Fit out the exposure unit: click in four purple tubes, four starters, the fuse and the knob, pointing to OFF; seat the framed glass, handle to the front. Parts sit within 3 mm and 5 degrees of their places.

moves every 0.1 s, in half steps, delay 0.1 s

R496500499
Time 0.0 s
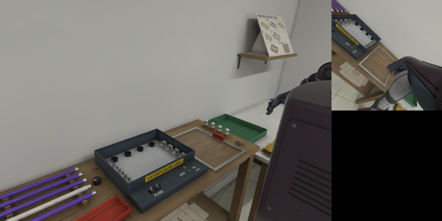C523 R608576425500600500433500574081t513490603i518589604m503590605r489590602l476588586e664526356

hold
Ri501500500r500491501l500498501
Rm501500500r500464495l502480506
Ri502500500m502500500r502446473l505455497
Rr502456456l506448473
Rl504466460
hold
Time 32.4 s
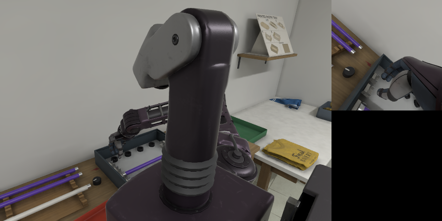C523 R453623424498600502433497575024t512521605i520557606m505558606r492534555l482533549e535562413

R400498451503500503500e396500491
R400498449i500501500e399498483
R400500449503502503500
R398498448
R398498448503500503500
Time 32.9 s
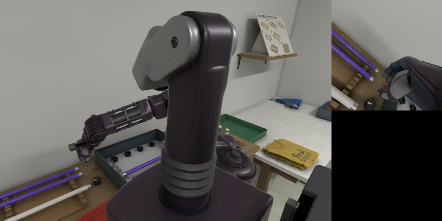C523 R429623413497600504434495575024t512521605i520558606m505558606r492534555l482533549e513562409

R398500448e401506453
R402502449503500503500
R411512454
R422528459503500503500
R440548470
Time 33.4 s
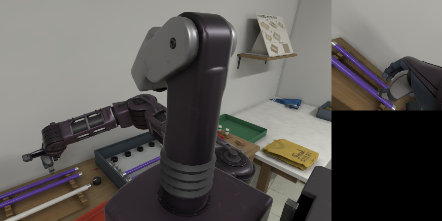C523 R404625401495600506434493575025t512521605i520558606m505558606r492534555l482533549e488565397

R460560480
R480558488
R493544494e485522485
R499526498e492508491
Re497504497
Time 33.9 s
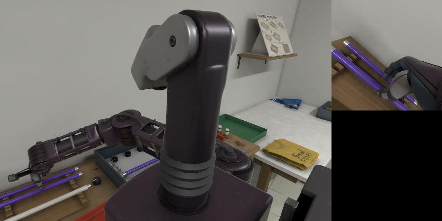C523 R396638397494600506434491575025t512521605i520558606m505558606r492534555l482533549e478575388

hold
hold
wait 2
R502498499
hold
hold
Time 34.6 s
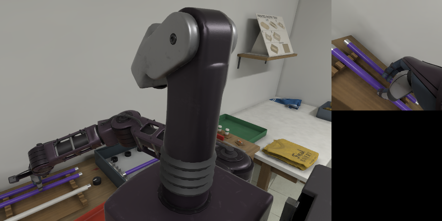C523 R396639397494600507434491575025t512521605i520558606m505558606r492534555l482533549e478575389

hold
R502510499
R504522499
R502524501
R500520500
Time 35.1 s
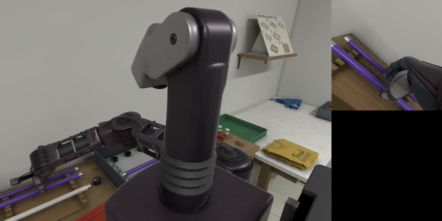C523 R397642398494600507434491575025t512521605i520558606m505558606r492534555l482533549e478578389

hold
hold
hold
R501500498t500506500i500494500m500494500
hold
Rt500506500i500493500m500494500
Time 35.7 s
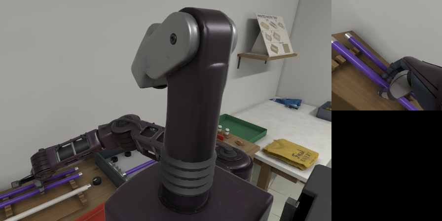C523 R397644398494600507434491575019t512523605i520556606m505555606r492534555l482533549e478579388

Rt501504499i500497499m500498499
Rt501512496i499494498m500495497r500500499
Rt502521492i498490496m500491495r500500497l500500498
Rt503526488i498487495m500488494
Rt503525489
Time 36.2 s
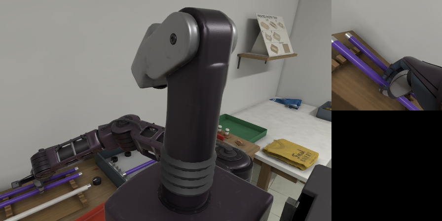C523 R397644398494600507434491575011t512528604i520551605m505551605r492534554l482533548e478579388

R501486498m499488495r500500498l501500498
R501468498r500500498
R506442502r500500498l501500498
R517420507
R538420519r500500498l500500498e538440536
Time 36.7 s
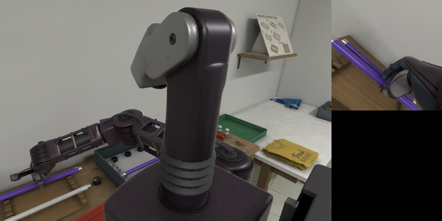C523 R398633398494600507434491575010t513529604i520551605m505551605r492533551l483533546e481573391

R564434537499500498500
R584460549497500497500
R592482556497500497500r500501498l500501499
R596496559
R596498557499500498500e594488543
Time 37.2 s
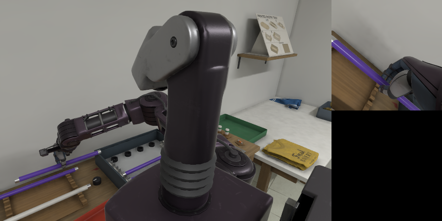C523 R419624411495600505434493575010t513529604i520551605m505551605r492534548l482534544e501564405

R595500554497500497500e594488535
R595500554e596494529
R596500557497500497500e597500524
R596498559e595502517
R596498557499498498500e599502510
